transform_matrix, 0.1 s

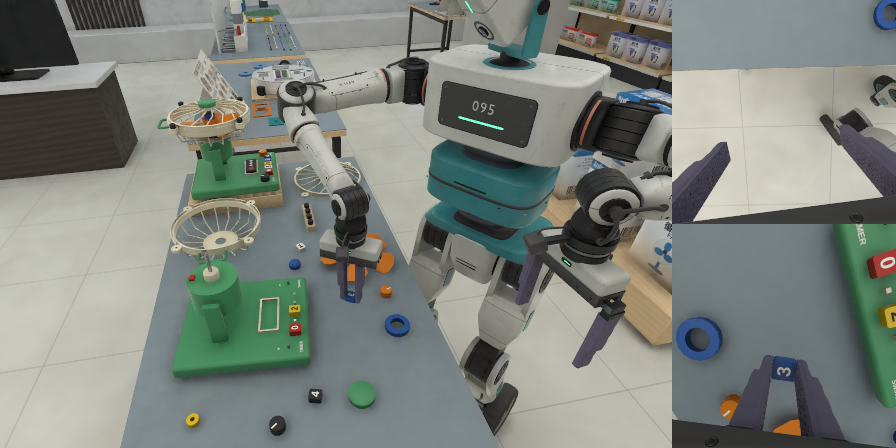R 426 -107 62, 0 0 -100, 40 -92 0, 25. L 350 285 208, 0 0 -100, -47 -89 0, 128. Base. Camera 916 352 756, -57 -58 -59, -70 71 -2
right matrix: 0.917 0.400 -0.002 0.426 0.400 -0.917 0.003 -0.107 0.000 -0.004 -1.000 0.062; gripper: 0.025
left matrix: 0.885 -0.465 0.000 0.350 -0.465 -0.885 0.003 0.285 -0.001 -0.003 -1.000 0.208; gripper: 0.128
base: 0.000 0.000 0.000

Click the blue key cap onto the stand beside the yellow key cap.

right matrix: 0.997 0.079 0.000 0.437 0.079 -0.997 0.004 -0.118 0.000 -0.004 -1.000 0.069; gripper: 0.000
left matrix: 0.885 -0.465 -0.001 0.350 -0.465 -0.885 0.003 0.285 -0.002 -0.002 -1.000 0.208
